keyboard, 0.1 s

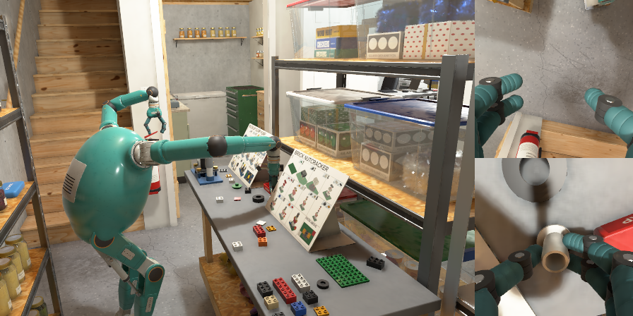R 152 640 1644, 0 100 1, 5 -1 100, 17, tips 0 -18 146, 12 16 147, -12 16 147. L -509 439 2188, -1 100 -1, -87 -1 -49, 60, tips 0 39 145, 12 -38 147, -12 -38 147. Base. Camera 683, -1 27 96, 100 3 0

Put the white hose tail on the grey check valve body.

R> x16 thumb 0 1 0 index 0 -1 0 middle 0 -1 0
